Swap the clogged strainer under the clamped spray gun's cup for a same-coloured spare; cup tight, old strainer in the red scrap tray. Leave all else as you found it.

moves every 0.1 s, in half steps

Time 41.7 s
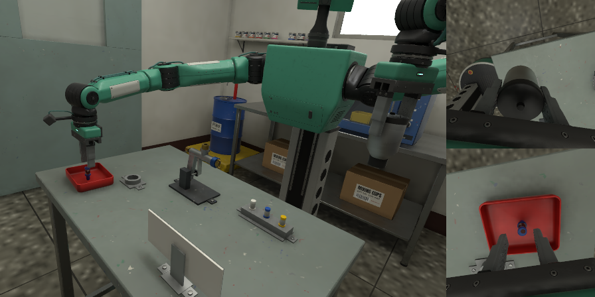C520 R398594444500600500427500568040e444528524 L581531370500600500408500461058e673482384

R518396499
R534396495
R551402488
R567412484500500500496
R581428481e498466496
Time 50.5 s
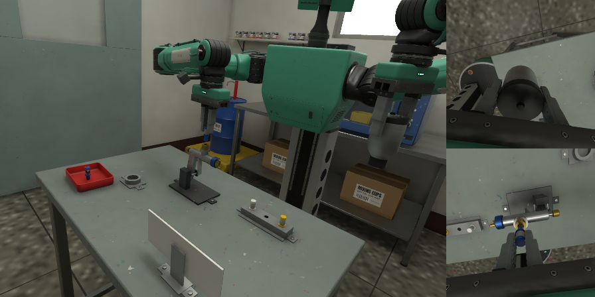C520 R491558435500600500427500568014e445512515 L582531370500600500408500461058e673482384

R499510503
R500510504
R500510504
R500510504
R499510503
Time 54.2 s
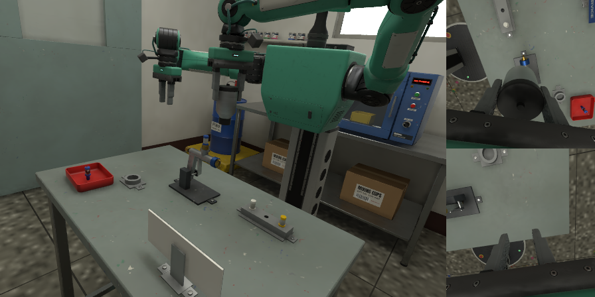C520 R449550491500600500427500568036e441511581 L501531428500600500408501461058e589457394

R492498514500500500500 L430526552e417520536
L446542539e431526529
L470544521
R504496500 L492534507
L504518500
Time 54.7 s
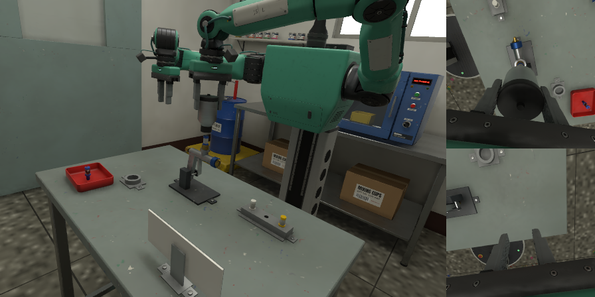C520 R448550492500600500427500569036e442511583 L491541435500600500408500461058e575462400

hold
hold
hold
hold
hold
R505498497
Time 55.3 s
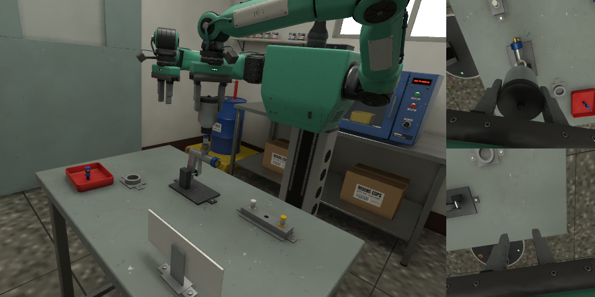C520 R448550492500600500427500569036e442511583 L491541435500600500408500461058e575463400

R507498496 L505498497
L505498497
hold
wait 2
L503500501
L504504503
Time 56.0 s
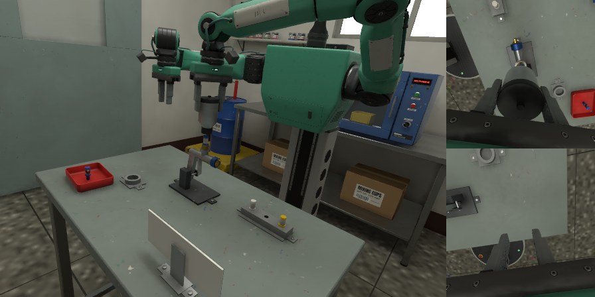C520 R449550491500600500427500569036e442511582 L491541434500600500408500461058e575463400

L504508503
L503510501
L503510501
L503510501
L503510501
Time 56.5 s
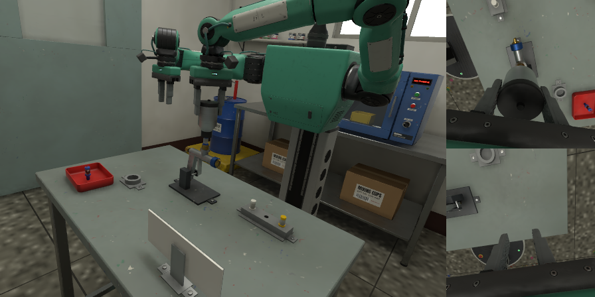C520 R449550491500600500427500569036e442511582 L491544434500600500408500461058e574464399

L504508500
L504508500
L504508500
L503510501
L502510499
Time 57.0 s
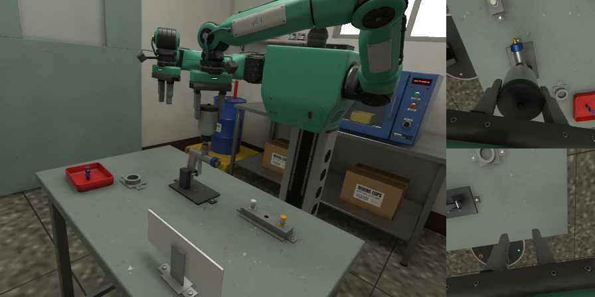C520 R449550491500600500427500569036e442511582 L491547435500600500408500461058e574465399

L502510499
L502508499
L503508501
L504508500
L504510500
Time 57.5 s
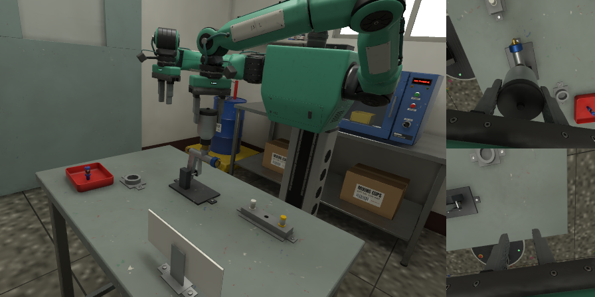C520 R449550491500600500427500569036e442511582 L491550434500600500408500462058e573467399

L504510500
L503508501e493502504
L503506501
L503504501
L503504501
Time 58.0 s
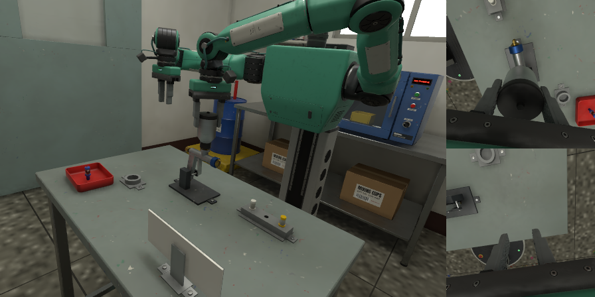C520 R449550491500600500427500569036e442511582 L491553434500600500408500461058e572467399

hold
hold
L503502501500524500500
L503502501500550500500
L503502501500576500500e497528486
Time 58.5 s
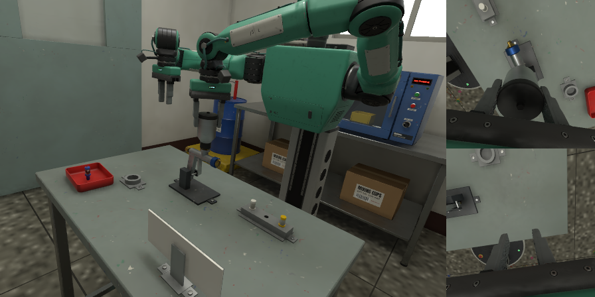C520 R449550491500600500427500569036e442511582 L491553434500600500401500484058e572469398

L503502501501596502500
L503502501503606501500e498536483
R504498500 L503502501502606499500
L503502501500608500500e496530489
L503502501501608502500
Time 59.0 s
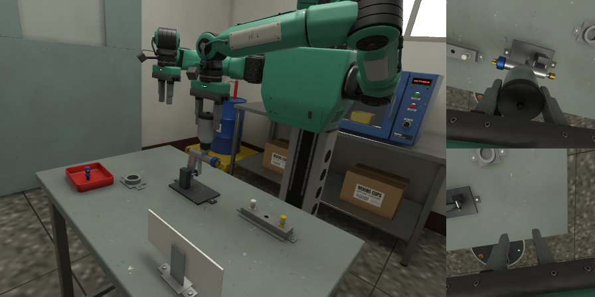C520 R449550491500600500427500569036e442511582 L491553434500600500429500571058e572476394

L503502501501608502500e495528491
L503502501501606502500
L504502500503608501500e497530490
L504502500503608501500
L504502500503608501500e497530490
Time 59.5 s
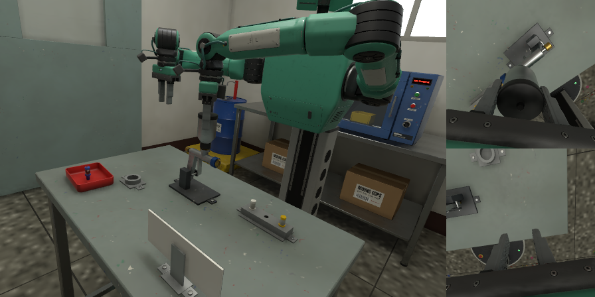C520 R449550491500600500427500569036e442511582 L491553434500600499517501599058e572482391

L504502500503608501500
L504502500502608499500e497522495
L504502500502608499500
L504502500502608499500
L504502500502608499500e497524495
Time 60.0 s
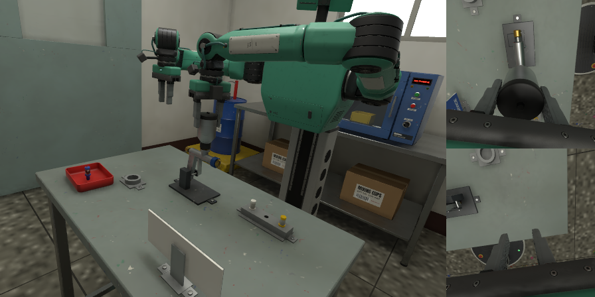C520 R449550491500600500427500569036e442511582 L491553435499600499591501542058e572488389

L504502500502608499500
L504502498502606499500e496520497
L504502498501608497500
L504502498501608497500e496520497
L504502498499606498500
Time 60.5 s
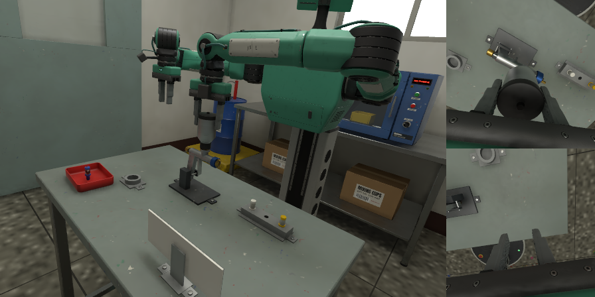C520 R449549491500600500427500569036e442511582 L491553435499600500586501450058e572492388

L504502498499606498500e496514500
L504502498500608500500
L504502498500606500500e496514500
L504502498500588500500
L502502499500566500500
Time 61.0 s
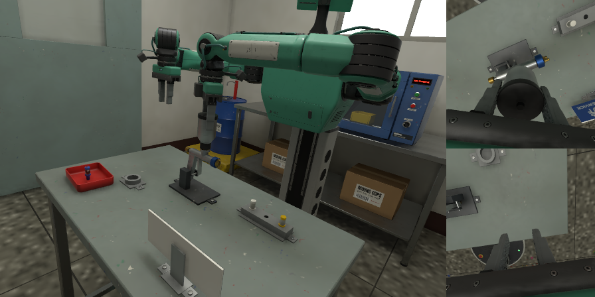C520 R449550491500600500427500569036e442511582 L491553435500600500517500402058e572496388

L502502499500538500500
hold
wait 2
L503498501
hold
hold
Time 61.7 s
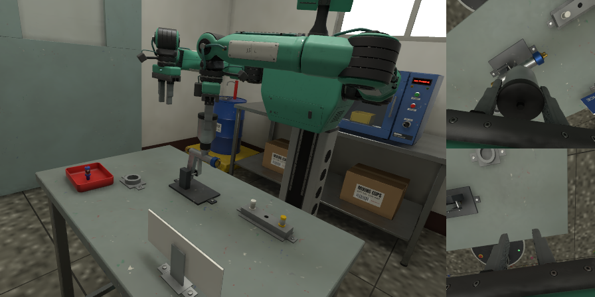C520 R449550491500600500427500569036e442511582 L491553435500600500507500400058e572497388

hold
hold
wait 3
L503500501500482500511
L502502499500458500500
L502502499500428500500
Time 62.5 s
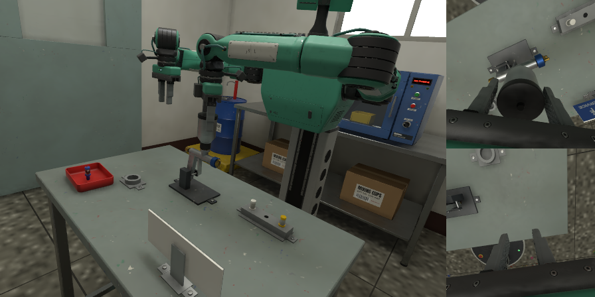C520 R449550491500600500427500569036e442511582 L491554435500600500527500404069e572497388

L504500498500406500500e497490504
L504498500499394498500
L503496501499392498500
L503498501498392501500e497490504
L502498499498392501500
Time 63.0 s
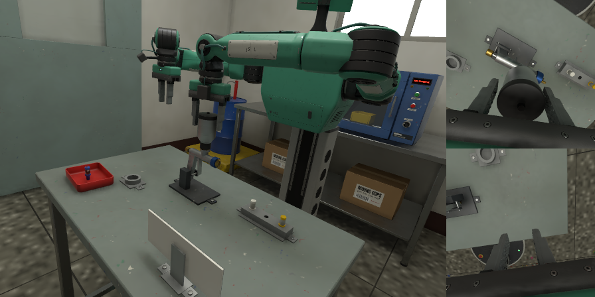C520 R449550491500600500427500569036e442511582 L491554434500600500594500466069e572494388

L504498500500390500500e498482505
L504498500500392500500
L503498501500392500500
L503498501500392500500e497484506
L503498501499392498500
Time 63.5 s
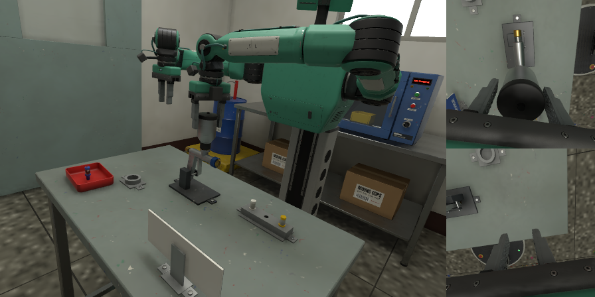C520 R449550491500600500427500569036e442511582 L491554434500600500580500560069e572489389

L504496500499392498500
R503498501 L504498500500392500500e498486505
L504498500498392501500
L503498501498390501500
L503498501500392500500e498482508
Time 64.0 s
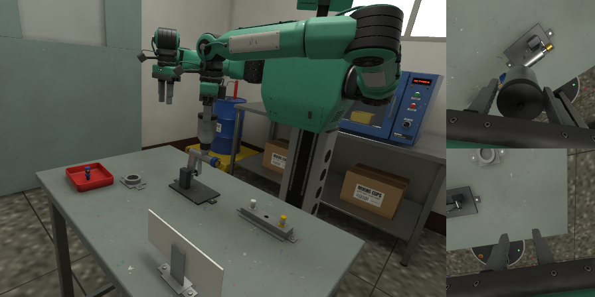C520 R449550491500600500427500569036e442511582 L491554434500600500494500600069e572485391

L503498501500392500500
L503496501500392500500e497478511
L503498501500390500500
L503498501500392500500e497478511
L502498499500392500500
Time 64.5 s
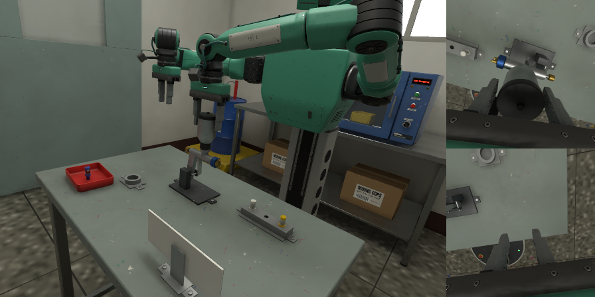C520 R449550491500600500427500569036e442511582 L491553435500600500414500550069e572478393

L502498499498392501500
L504498500500392500500e497474515
L504498500500396500500
L503496501500416500500
L503498501500440500500
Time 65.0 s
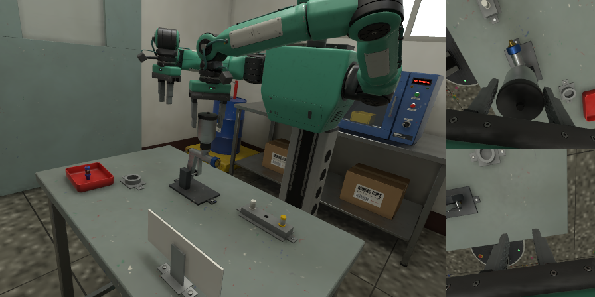C520 R449550491500600500427500569036e442511582 L491553435500600501406500467069e572471396

L503498501500468500500
hold
hold
hold
L504498500498524501480
L504498498500550500500e497514495
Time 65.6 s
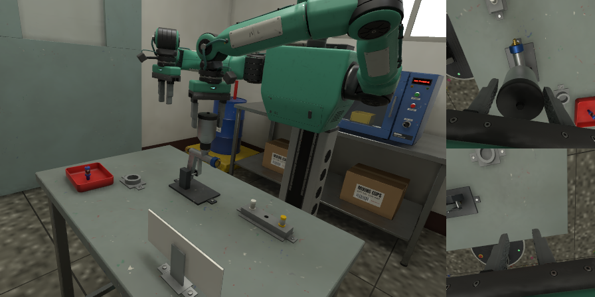C520 R449550491500600500427500569036e442511582 L491553435500600500407500464068e572471397

L504498498500578500500
L502498499500596500500e498528488
L502498499502606499500
L502498499503606501500e498530488
L502498499503606501500
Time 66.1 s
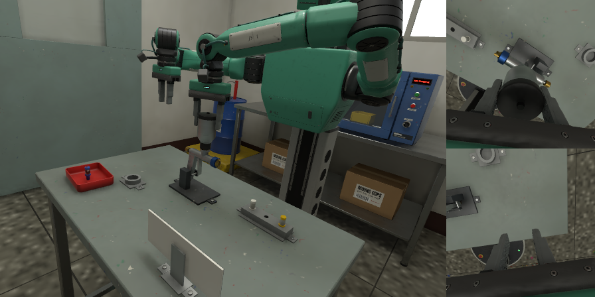C520 R449550491500600500427500569036e442511582 L491553435500600500411500545057e572477393

L502498499501608502500e497526490
L502498499501608502500
L502498499501606502500e498526492
L502498499501606502500
L502498499503606501500e500526491
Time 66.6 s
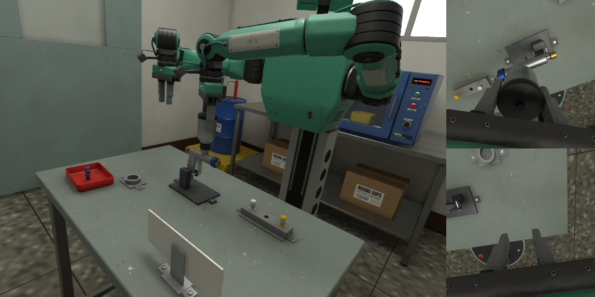C520 R449550491500600500427500569036e442511582 L491553434501600499487501599057e572484391

L502498499503608501500
L503500501503608501500e497522495
L503500501503608501500
L503500501503608501500e497524495
L503500501502606499500
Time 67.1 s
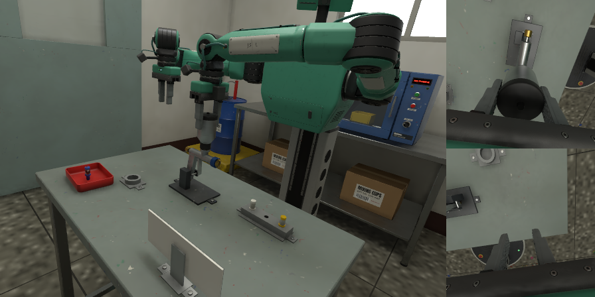C520 R449550491500600500427500569036e442511582 L491554434499600499575501566057e572489389

L503500501502608499500e496518497
L503500501502606499500
L503500501502606499500
L504500500501608497500e496516500
L504500500501608497500
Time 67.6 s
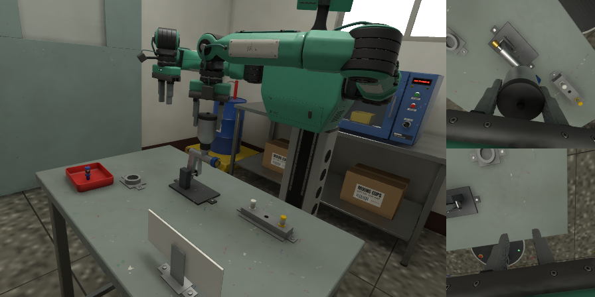C520 R449550491500600500427500569036e442511582 L491554434499600500597501475057e572493388

L504500500501608497500
L504500500499608498500e494514501
L504500500500606500500
L504500500500604500500e497512499
L504500500500588500500
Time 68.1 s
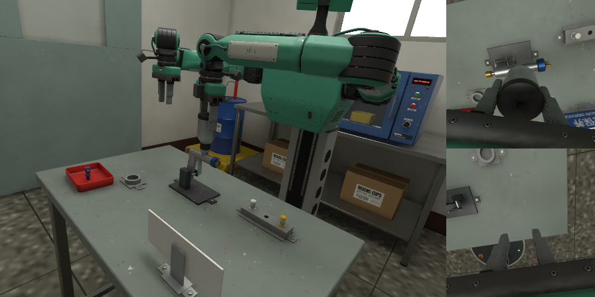C520 R449550491500600500427500569036e442511582 L491554435499600500535500406057e572497388

L504500500500566500500
L504500500500536500500
L504500500500514500500
hold
hold
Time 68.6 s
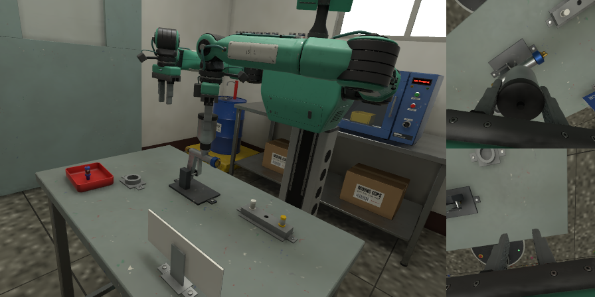C520 R449550491500600500427500569036e442511582 L491554435500600500503500400057e572498387

L504500500500478500512e496492505
L504500500500454500500
L502498499500426500500
L503496501500404500500
L503498501499394498500e496488505
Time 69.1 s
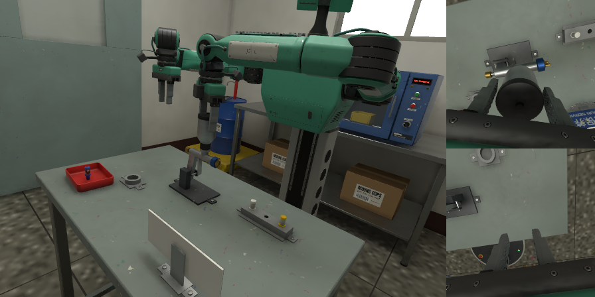C520 R449550491500600500427500569036e442511582 L491554434500600500550500413069e572496388

L503498501499390498500
L503498501498392501500
L504498500498392501500e498484505
L504498498500390500500
L503496501500390500500
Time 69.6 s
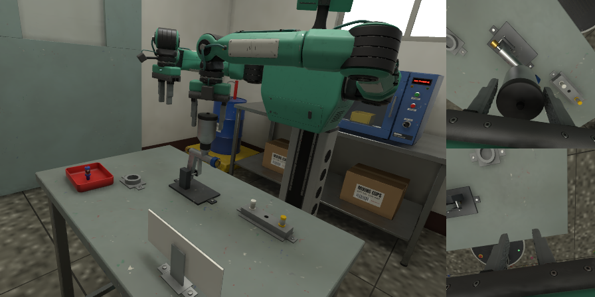C520 R449550491500600500427500569036e442511582 L491554434500600500600500494069e572492388

L503498501500390500500e497490504
L503498501499392498500
L503498501499392498500e498484505
L503498501500392500500
L503498501498392501500e499480507
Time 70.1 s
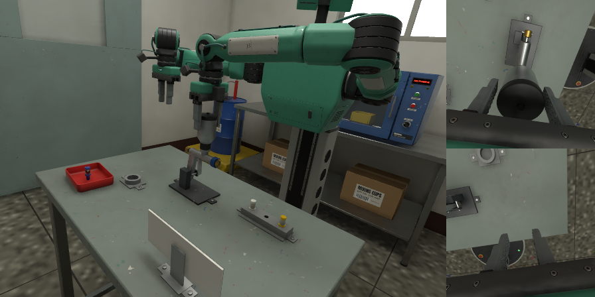C520 R449550491500600500427500569036e442511582 L491554435500600500560500580069e572488389

L504498498498390501500
L504498500500390500500e499480507
L503498501500390500500
L503498501500392500500
L503498501500392500500e498482508
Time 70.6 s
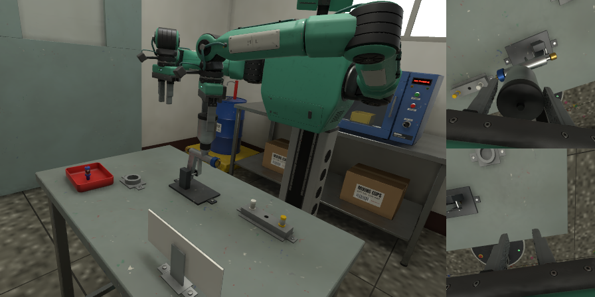C520 R449550491500600500427500569036e442511582 L491554435500600500466500594069e572483391

L504498500500390500500
L503498501500392500500e498474513
L503500501500392500500
L503496501500392500500
L504498500500390500500e498476513
